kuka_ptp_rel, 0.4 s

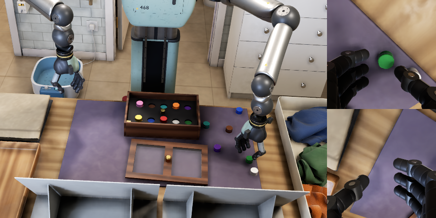R joints 119 69 -121 129 -80 5 28, 397 -338 184, 1 0 -100, -50 87 0, 35, tips 0 -27 145, 23 26 147, 0 26 147, -23 25 147. L joints 97 43 -125 77 -62 12 -17, 586 362 60, -1 -1 -100, 80 60 -2, 37, tips 0 28 145, 23 -26 147, 0 -26 147, -23 -26 146. Torso joints 765. Base. Camera 1822 -46 1314, -76 4 -65, 1 100 6

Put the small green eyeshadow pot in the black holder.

R: PTP_REL {A1 -0.89, A2 -0.10, A3 -0.46, A4 -0.25, A5 0.83, A6 -0.96, A7 -0.17}
L: PTP_REL {A1 -2.14, A2 -0.65, A3 1.44, A4 -2.93, A5 -0.45, A6 0.27, A7 -2.71}
L: GRIP(36.2)
SET_torso({t1 6.8})
